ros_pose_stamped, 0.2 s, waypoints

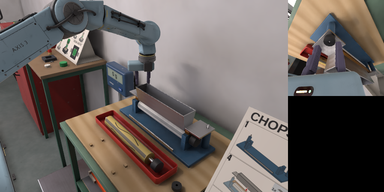R 734 163 138, 0 0 -100, 85 -53 0, 35. Base. Camera 213 -495 533, 53 69 -49, 79 -61 1
pose: {position: {x: 0.7338, y: 0.1633, z: 0.1377}, orientation: {x: 0.873, y: 0.487, z: 0.001, w: 0.001}}
gripper: {position: 0.0350}
base: {forward: 0.0000, left: 0.0000, turn_left: 0.000}

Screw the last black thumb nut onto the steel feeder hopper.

pose: {position: {x: 0.7234, y: 0.1405, z: 0.1767}, orientation: {x: 0.818, y: 0.576, z: 0.002, w: 0.000}}
